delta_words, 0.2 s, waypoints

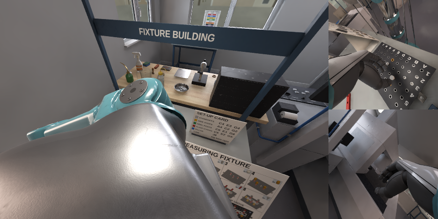R 522 284 -270, 56 83 9, 81 -57 14, 26, tips 15 26 125, 24 67 125, 6 67 126. L -179 621 333, -21 98 5, -79 -20 59, 31, tips 15 -24 124, 24 -69 125, 7 -70 125. Base. Head 80 46. Camera 733, 0 72 70, 100 0 0

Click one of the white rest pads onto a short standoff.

R right 0 tipaway 0t500500500i500500500m500500500 L left 1 up 11 away 2 tipnear 1 tipright 4 open 1t500500500i500499500m500499501 B500500500 E499500
